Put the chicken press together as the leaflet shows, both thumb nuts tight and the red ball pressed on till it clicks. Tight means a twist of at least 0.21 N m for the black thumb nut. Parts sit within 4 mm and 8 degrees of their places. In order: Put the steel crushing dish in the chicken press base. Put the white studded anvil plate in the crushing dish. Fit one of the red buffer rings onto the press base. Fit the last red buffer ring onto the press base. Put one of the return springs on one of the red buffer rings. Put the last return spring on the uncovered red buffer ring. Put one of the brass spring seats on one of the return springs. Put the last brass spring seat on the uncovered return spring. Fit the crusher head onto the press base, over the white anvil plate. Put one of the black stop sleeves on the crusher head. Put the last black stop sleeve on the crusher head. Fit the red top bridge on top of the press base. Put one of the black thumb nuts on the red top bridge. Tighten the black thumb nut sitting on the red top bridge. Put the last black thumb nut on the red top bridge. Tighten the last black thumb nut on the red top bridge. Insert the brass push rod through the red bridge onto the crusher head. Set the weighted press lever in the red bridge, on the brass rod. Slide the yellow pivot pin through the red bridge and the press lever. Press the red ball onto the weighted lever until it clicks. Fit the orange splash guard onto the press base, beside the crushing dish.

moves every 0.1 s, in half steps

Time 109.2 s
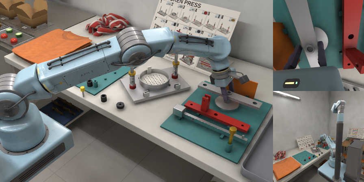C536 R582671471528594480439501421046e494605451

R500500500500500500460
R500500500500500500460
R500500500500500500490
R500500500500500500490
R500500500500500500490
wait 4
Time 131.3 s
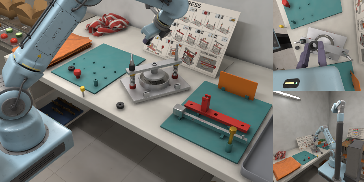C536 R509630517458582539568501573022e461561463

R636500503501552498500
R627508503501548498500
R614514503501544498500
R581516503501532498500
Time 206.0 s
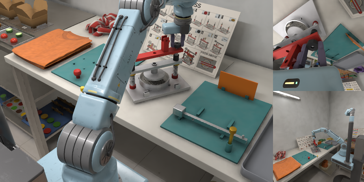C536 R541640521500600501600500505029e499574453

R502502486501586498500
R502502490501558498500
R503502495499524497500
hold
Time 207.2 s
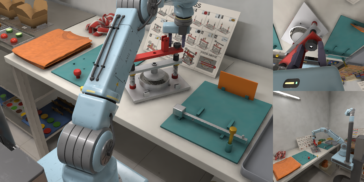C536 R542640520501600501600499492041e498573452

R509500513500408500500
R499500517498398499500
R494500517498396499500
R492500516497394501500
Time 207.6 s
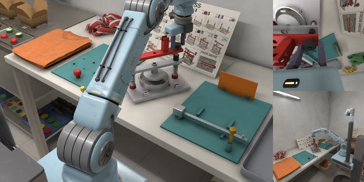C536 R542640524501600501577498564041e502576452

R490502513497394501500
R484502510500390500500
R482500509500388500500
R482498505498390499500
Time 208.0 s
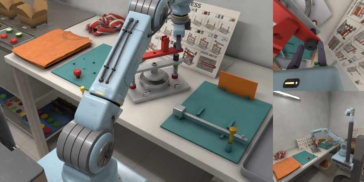C536 R539640526501600501515499599041e505577452

R482500500498390499500
R479500497497388501500
R484500492497392501500e517492483
R485502491500390500500
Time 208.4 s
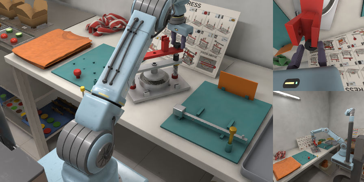C536 R535640525501600501428500570041e507576449

R487500485500390500500
R490500484498390499500
R494500484498388499500
R498500481499394502500
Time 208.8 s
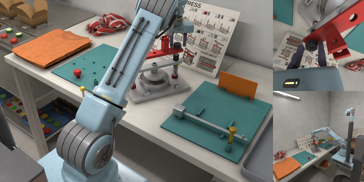C536 R533640522501600501400501503041e511573445

R500500482499396502500
R505500485500398500500
R507500486500396500500e527502480
R510500487498398499500e528506482
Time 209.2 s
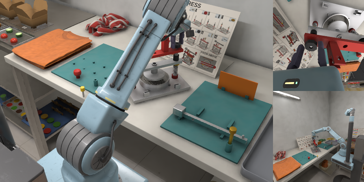C536 R534640518501600501427501431041e515572440

R514500489498400499500
R515500492500400500500
R516500494499402502500e532518488
R514500498497406501500e544532487
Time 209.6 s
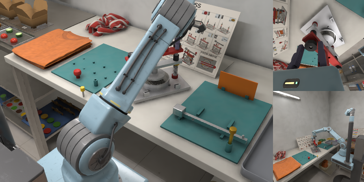C536 R538640516501600501504501400041e521574437

R515500500500410500500e537528491
R514500504500424500500e519518498
R504500506500458500500
R496502509500488500460
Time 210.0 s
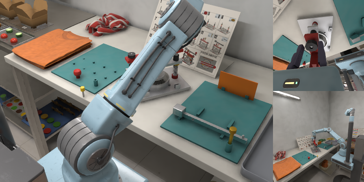C536 R540640517501600501546501411041e526579436

hold
R499500502
hold
R500500500500508500500
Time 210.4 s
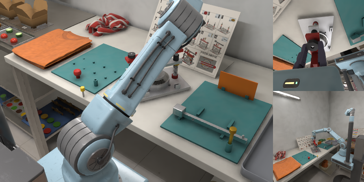C536 R539640518501600501546501411029e526579437

R496500498500538500500
R492500498500568500500
R491500500500586500500e467476509
R490500502502594501500e459472512
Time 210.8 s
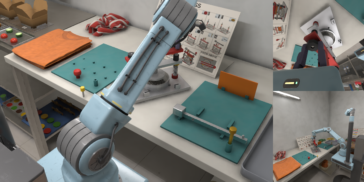C536 R537640517501600501504501400029e522576438

R489500504502598501500
R490500507503598499500
R493500510503600499500
R495500511503602499500
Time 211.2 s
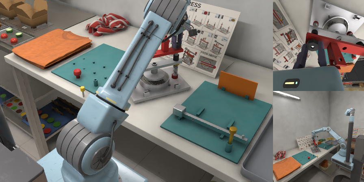C536 R535640519500600500434501425029e516573441

R497500512503602499500
R500500513503604499500
R502500514501606498500
R505500513501606498500
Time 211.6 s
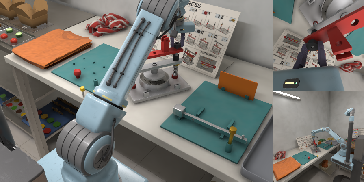C536 R534640522500600500400500504029e511573444

R507500512501606498500e489506515
R512500512501606498500
R515500511502610496500
R516500508502610496500
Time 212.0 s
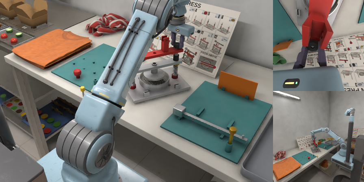C536 R536640524500600501435499576029e508575448

R517500506501610498500
R519500502501610498500
R518500500501612498500
R518500495501608498500
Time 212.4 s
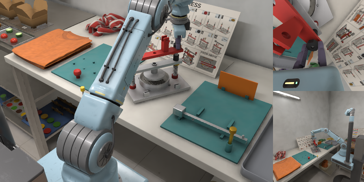C536 R538640525500600501503499600029e505576451

R517500492501606498500
R516500490501604498500e493498501
R514500489501606498500e492494498
R513500486501604498500
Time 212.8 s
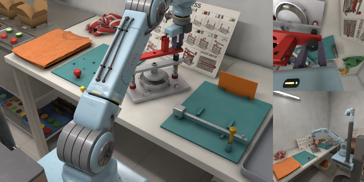C536 R540640523500600501575500566029e503576452

R509500485501604498500
R508500484501604498500
R505500485501598498500
R502500486501586498500
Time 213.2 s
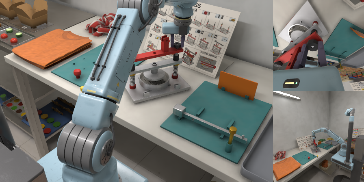C536 R541640520500600501599500487029e498574453

R502500490501556498500
hold
hold
R505500498499500497515
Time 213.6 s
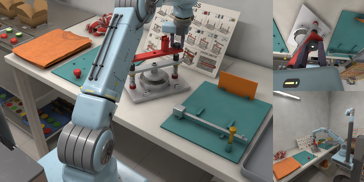C536 R541640520500600501596500471029e496573453

R505500498499500497512
hold
hold
R500500500500496500500
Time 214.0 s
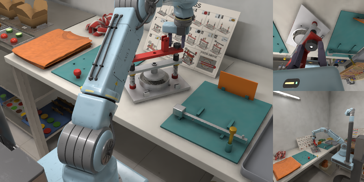C536 R541640519501600501596499471041e496573453

R505500503500472500500
R510500507500438500500
R507502512497414501500
R501502516497402501500
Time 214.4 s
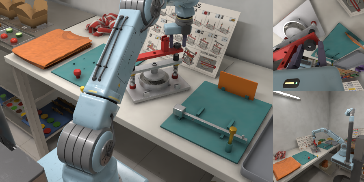C536 R543640521501600500598499520041e500575453

R496500518500396500500
R492498516500394500500
R489500515498392499500
R487502514498392499500e518508495
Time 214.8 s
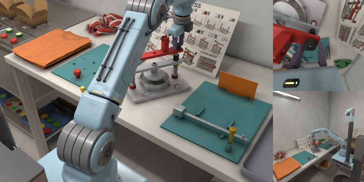C536 R541640525501600501561499579041e503577453

R485500508499390502500
R482500505499392502500
R480500504498388499500
R481500498498388499500
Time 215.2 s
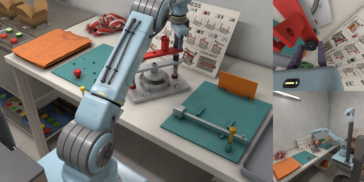C536 R538640526501600501482499598041e506577451

R483500494498390499500
R485500491500392500500
R485500489499390502500
R490500484497390501500
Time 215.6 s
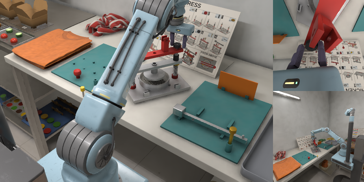C536 R534640524500600501409500542041e509574448

R492500483498392499500
R495500482500392500500e523490473
R500500482500394500500e527494475
R504500482500394500500
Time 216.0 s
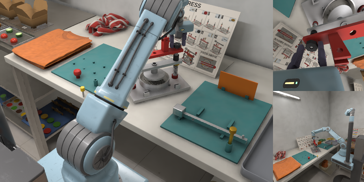C536 R533640520501600501404501472041e513572442

R507500486500398500500
R510500487498398499500
R512502488497398501500
R511500490499402502500
